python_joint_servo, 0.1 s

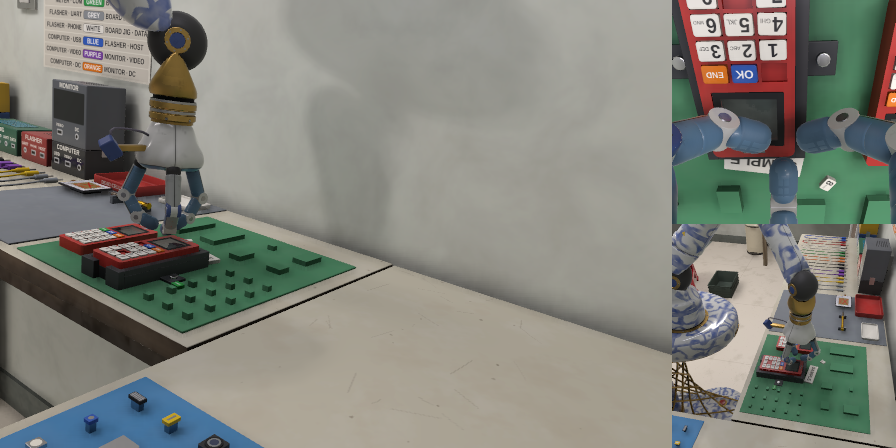R joints -18 34 -46 112 32 48 -99, 458 -134 895, -2 0 -100, 59 81 -1, 18, tips 0 -17 133, 15 9 133, -15 8 132. Torso joints 519. Base. Camera -83 -678 1122, 86 45 -24, 49 -86 13
arm.servo_j([-0.318, 0.601, -0.804, 1.958, 0.564, 0.840, -1.736])
arm.gripper.move(0.018)
arm.move_thumb(0.000, -0.017, 0.133)
arm.move_index(0.015, 0.009, 0.133)
arm.move_middle(-0.015, 0.008, 0.132)
torso.move(0.519)
base.move(0.000, 0.000, 0.000)

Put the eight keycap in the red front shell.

arm.servo_j([-0.250, 0.597, -0.697, 1.906, 0.508, 0.833, -1.980])
arm.gripper.move(0.019)
arm.move_middle(-0.015, 0.008, 0.133)
